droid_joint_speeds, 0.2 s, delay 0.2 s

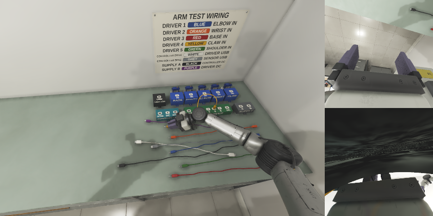R joints 53 37 -70 76 120 -48 105, 589 -124 843, 11 85 -51, -99 13 0, 11. L joints 159 76 -126 128 121 -106 52, 311 366 1218, 0 0 -100, 0 -100 0, 94. Torso joints 329. Base. Head -10 52. Camera 234 -13 1472, 61 -11 -79, -17 -98 0

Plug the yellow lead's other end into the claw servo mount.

[0.16, 0.21, 0.01, 0.34, -0.05, -0.04, 0.33, 1.00, 0.00, 0.00, 0.00, 0.00, 0.00, 0.00, 0.00, 0.00, 0.000, 0.000, 0.000, 0.00, 0.00, 0.00]
